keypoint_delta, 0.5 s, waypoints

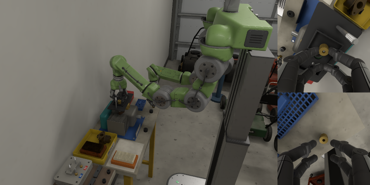R 122 869 1297, 9 99 -13, 82 0 57, 28, tips 19 -22 147, 18 22 147, -18 22 147, -18 -22 147. L -118 697 1091, -4 99 14, -97 0 -23, 14, tips 19 15 146, 18 -15 146, -18 -5 143, -18 5 143. Base. Camera 1771, 0 51 86, 100 0 0

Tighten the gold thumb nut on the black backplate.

R500500500497499497504499502i500500500m500500500r500500500 L498501499562500510518499461t500482492i500526487m500516492r500484492 B500500500
